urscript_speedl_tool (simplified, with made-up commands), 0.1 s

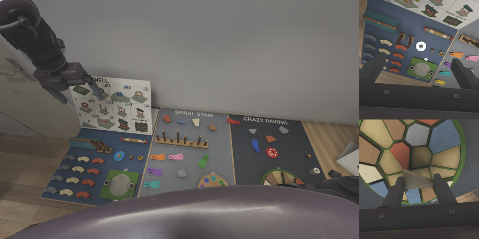R 475 641 39, 0 100 0, 85 1 -53, 48. L -338 358 330, 0 100 0, 99 0 14, 110. Base. Head -8 56. Camera 703, 0 83 56, 100 0 0

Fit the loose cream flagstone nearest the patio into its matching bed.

right: speedl(in_tool([-0.030, 0.136, 0.032, -0.03, 0.02, -0.54]), a=5)
right: rq_move(167)
left: speedl(in_tool([0.000, 0.000, 0.000, 0.00, 0.00, 0.00]), a=5)
left: rq_move(0)
set_base([0.000, 0.000, 0.00])
set_head([0.00, 0.00])
